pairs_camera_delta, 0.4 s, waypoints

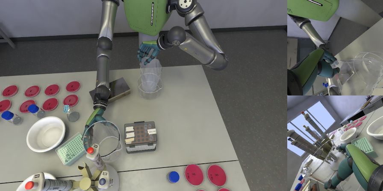R -180 185 646, 56 79 -26, -82 48 -31, 96, tips 15 -22 117, 21 112 121, 4 112 122, -12 113 118, -28 104 103. L 6 -180 776, -49 70 51, 43 71 -56, 8, tips 15 -35 124, 21 -59 126, 4 -57 125, -13 -53 122, -28 -56 109. Camera 783, 1 -52 -86

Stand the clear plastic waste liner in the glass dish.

R: position x=+0 y=+0 z=+0 thumb thumb_x=-1 thumb_y=+1 thumb_z=+0 index index_x=-1 index_y=-5 index_z=+2 middle middle_x=+0 middle_y=-2 middle_z=+0 ring ring_x=+0 ring_y=-1 ring_z=+0 little little_x=+0 little_y=+0 little_z=+0 | L: position x=+0 y=+0 z=+0 grip=+21 thumb thumb_x=+0 thumb_y=+10 thumb_z=+0 index index_x=+0 index_y=-11 index_z=+0 middle middle_x=+0 middle_y=-12 middle_z=+0 ring ring_x=+0 ring_y=-16 ring_z=+0 little little_x=+0 little_y=-16 little_z=+0
